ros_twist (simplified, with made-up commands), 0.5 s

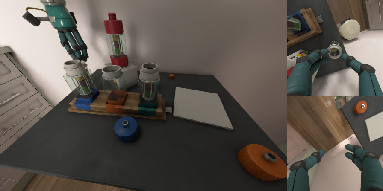R 415 -373 230, 2 3 -100, 35 94 4, 51, tips 0 -35 145, 12 34 147, -12 34 146. L 455 399 120, 0 0 -100, 22 98 0, 32, tips 0 25 146, 12 -24 147, -12 -24 147. Base. Head 20 40. Camera 188 29 244, 72 26 -64, 34 -94 0

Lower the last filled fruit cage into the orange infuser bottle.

right_twist: {linear: {x: 0.000, y: 0.000, z: 0.000}, angular: {x: 0.00, y: 0.00, z: 0.00}}
right_gripper: {position: 0.052}
right_thumb: {thumb_x: 0.000, thumb_y: 0.000, thumb_z: 0.000}
right_index: {index_x: 0.000, index_y: 0.000, index_z: 0.000}
right_middle: {middle_x: 0.000, middle_y: 0.000, middle_z: 0.000}
left_twist: {linear: {x: -0.002, y: 0.000, z: 0.018}, angular: {x: 0.00, y: 0.00, z: 0.37}}
left_gripper: {position: 0.032}
left_thumb: {thumb_x: 0.000, thumb_y: 0.002, thumb_z: 0.000}
left_index: {index_x: 0.000, index_y: -0.002, index_z: 0.000}
left_middle: {middle_x: 0.000, middle_y: -0.003, middle_z: 0.000}
cmd_vel: {linear: {x: 0.000, y: 0.000}, angular: {z: 0.000}}
head: {pan: 0.00, tilt: 0.00}
